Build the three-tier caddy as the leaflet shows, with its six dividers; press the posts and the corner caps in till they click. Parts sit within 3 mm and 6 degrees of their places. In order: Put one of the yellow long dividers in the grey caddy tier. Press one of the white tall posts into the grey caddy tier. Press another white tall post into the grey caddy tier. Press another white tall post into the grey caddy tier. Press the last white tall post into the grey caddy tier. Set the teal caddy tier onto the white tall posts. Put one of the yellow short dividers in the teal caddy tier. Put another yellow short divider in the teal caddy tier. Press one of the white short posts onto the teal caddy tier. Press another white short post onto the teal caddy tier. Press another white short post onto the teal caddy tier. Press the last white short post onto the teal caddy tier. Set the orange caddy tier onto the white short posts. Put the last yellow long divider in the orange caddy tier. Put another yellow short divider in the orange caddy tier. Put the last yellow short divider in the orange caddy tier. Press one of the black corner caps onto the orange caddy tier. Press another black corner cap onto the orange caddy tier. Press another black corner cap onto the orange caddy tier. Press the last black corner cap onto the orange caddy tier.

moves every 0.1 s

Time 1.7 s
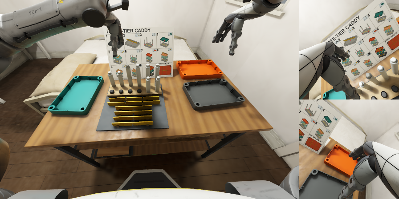C549 R577546367500600500497500600104t509490633i525612635m507613635r489613631e639530290 L466551373500600500503500400104t509510633i525388635m506387635r489387631e388530316 E498549

R499499499 L499499499
R499497499 L499498499
R499493499e499495502 L499493499e501495501
R499486499e499488502 L499487499e501488501
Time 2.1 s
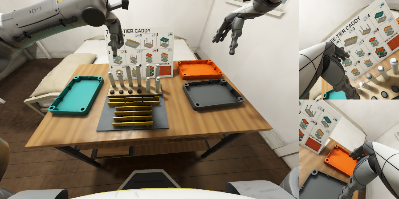C549 R577546367500600500497500600104t509490633i525612635m507613635r489613631e639530290 L466551373500600500503500400104t509510633i525388635m506387635r489387631e388531316 E498549

R499480498e499482502 L499480498e500482501
R499475498e499478502 L499476498e501479501
R499471499e498476503 L499471499e502476501
R499473499e498478503 L499473499e502477501
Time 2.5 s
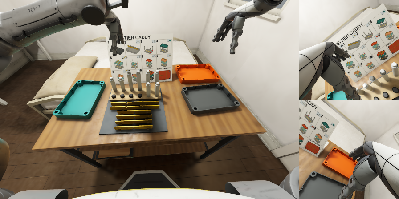C549 R577545367500600500497500600104t509490633i525612635m507613635r489613631e639530290 L466550373500600500503500400104t509510633i525388635m506387635r489387631e388531316 E498549

R499477499e498480503 L499476499e501479501
R499478499e499480502 L499478499e501480501
R500477499e499480502 L499478499e501479501
R500477499e499480502 L499477498e501479501
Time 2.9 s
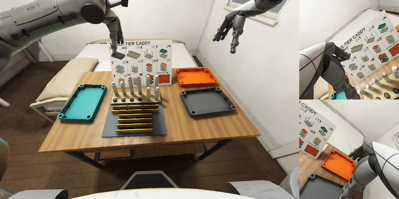C549 R578544367500600500497500600104t509490633i525612635m507613635r489613631e639530290 L466550373500600500503500400104t509510633i525388635m506387635r489387631e388531316 E498549

R499479499e499480502 L499478498e501480501
R499479499e499480502 L499479499e501481501
R499478498e499480502 L499479499e501481501
R499478498e499480502 L499479499e501480501
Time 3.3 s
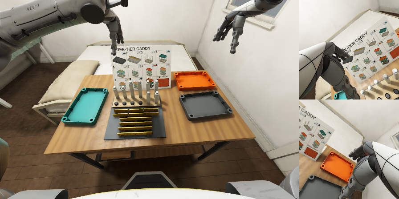C549 R577545367500600500497500600104t509490633i525612635m507613635r489613631e639530290 L466549373500600500503500400104t509510633i525388635m506387635r489387631e388531316 E498549

R499478498e499480503 L500478498e501480501
R499476499e499479503 L499476499e501478501
R499475499e498478503 L499476499e501478501
R499477499e499479502 L499478499e500480501
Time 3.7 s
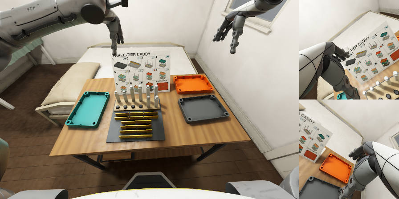C549 R577545367500600500497500600104t509490633i525612635m507613635r489613631e639530290 L466550373500600500503500400104t509510633i525388635m506387635r489387631e388531316 E498549

R499483499e500481501 L499484498e500483501
R499490499e500487501 L499490498e500489501
L499496499e501496501
hold
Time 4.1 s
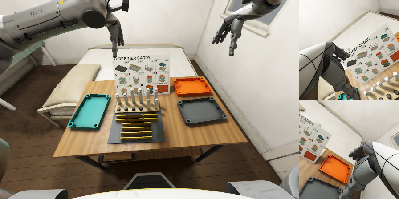C549 R578547367500600500497500600104t509490633i525612635m507613635r489613631e639530290 L466552373500600500503500400104t509510633i525388635m506387635r489387631e388531316 E498549

R499498499
hold
hold
B500498501
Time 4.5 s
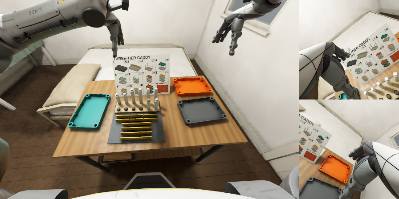C549 R577546367500600500497500600104t509490633i525612635m507613635r489613631e639530290 L466551373500600500503500400104t509510633i525388635m506387635r489387631e388530316 E498549

B499491506
B498480513
B496468521
B495458528
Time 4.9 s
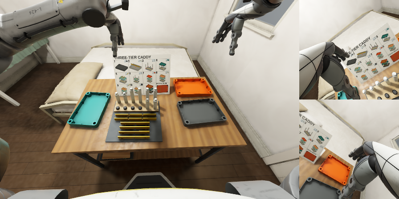C549 R578546367500600500497500600104t509490633i525612635m507613635r489613631e639530288 L466552373500600500503500400104t509510633i525388635m506387635r489387631e388530317 E498549

B495449535
B495441539
B495436542
B494433544
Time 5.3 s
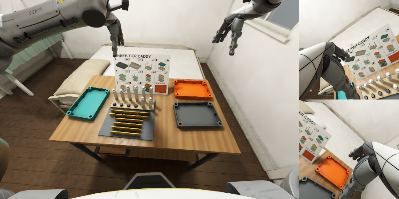C549 R578546367500600500497500600104t509490633i525612635m507613635r489613631e637530288 L466551373500600500503500400104t509510633i525388635m506387635r489387631e386531318 E498549

B494433545
B494436543
B495441540
B495448535
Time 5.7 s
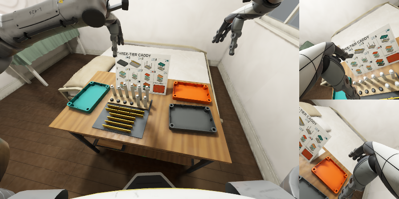C549 R577546367500600500497500600104t509490633i525612635m507613635r489613631e637530289 L466551374500600500503500400104t509510633i525388635m506387635r489387631e385531318 E498549

B496456529
B497467522
B498479514
B499491506
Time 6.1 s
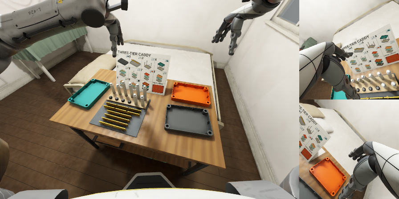C549 R577547367500600500497500600104t509490633i525612635m507613635r489613631e637530290 L465551373500600500503500400104t509510633i525388635m506387635r489387631e386531316 E498549

hold
hold
hold
hold
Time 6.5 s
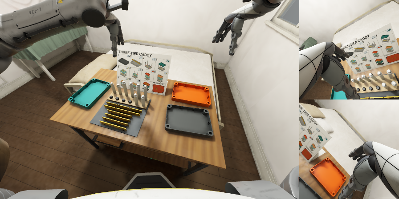C549 R577546367500600500497500600104t509490633i525612635m507613635r489613631e640530290 L466551373500600500503500400104t509510633i525388635m506387635r489387631e388530316 E498549

hold
hold
hold
hold
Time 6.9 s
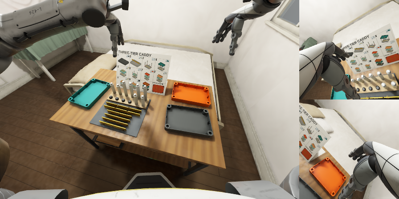C549 R577546367500600500497500600104t509490633i525612635m507613635r489613631e639530290 L466551373500600500503500400104t509510633i525388635m506387635r489387631e388530316 E498549

E492502
E472505
E448510
E437512
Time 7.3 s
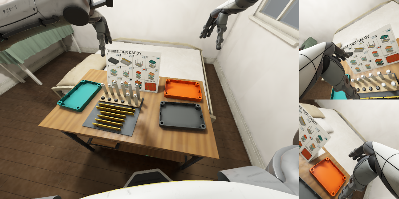C550 R560546376500600500485500599104t509490633i525612635m507613635r489613631e631529307 L449551368500600500515500401104t509510633i525388635m506387635r489387631e378530302 E491550

E448510
hold
hold
hold
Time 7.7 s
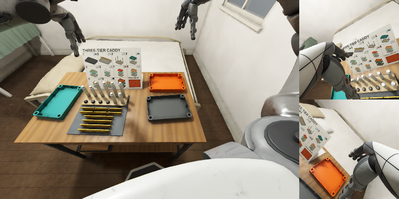C552 R539545383500600500471500596104t509490633i525612635m507613635r489613631e619529325 L430550360500600500529500404104t509510633i525388635m506387635r489387631e369529284 E483552

hold
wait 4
Lr499514501
Lr498542493
Li501500500r500564464
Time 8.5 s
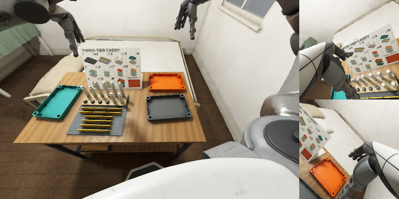C552 R539545383500600500471500596104t509490633i525612635m507613635r489613631e619529325 L429550360500600500530500404104t509510633i525388635m506387635r487406631e369529284 E483552

Lr501550446
Lr502524455
hold
Lr501501493
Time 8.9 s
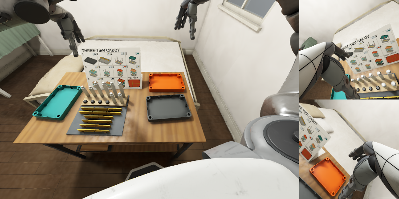C552 R539545383500600500471500596104t509490633i525612635m507613635r489613631e619529325 L429550360500600500530500404104t509510633i526388635m506387635r489457577e369529284 E483552

Lt500497501i500501501m500501500r500499495
L498510497500501500500t501494501i500505501m500504500r500499496
L497524495501503500500t501491501i500508501m500508500
L495539493502504500500t502490500i500509500m500510500
